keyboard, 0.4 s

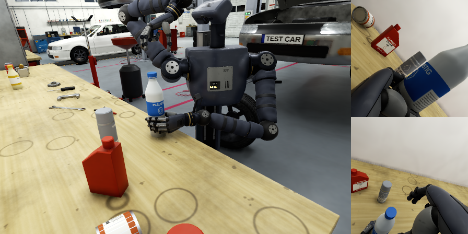R -75 90 842, -7 97 -24, -97 -13 -22, 73, tips 15 2 124, 24 90 126, 7 90 125, -10 40 66, -21 39 59. L -112 368 805, -94 -5 34, 34 5 94, 68, tips 16 -1 126, 20 -91 128, 4 -78 126, -12 -84 122, -27 -85 109. Camera 456, -2 42 91, 100 5 0

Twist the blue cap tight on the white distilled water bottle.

L> z20 thumb -1 11 -3 index 0 -9 -2 middle 0 -21 -1 ring 0 -17 0 little 0 -14 -4
